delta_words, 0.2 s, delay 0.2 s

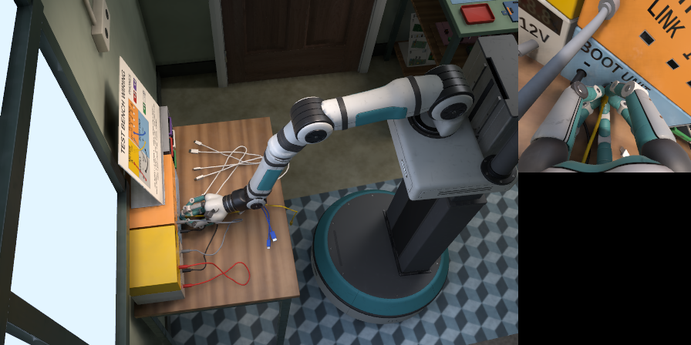R -253 1544 713, -93 35 -14, -3 29 96, 8, tips 0 -12 146, 13 -5 145, 7 10 145, -7 9 146, -11 -3 145. Base. Camera 2360, 0 87 50, 100 0 0

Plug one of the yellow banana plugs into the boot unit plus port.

R right 1 tipaway 0 open 21t500489501i509498502m506508502r494509501l486494502
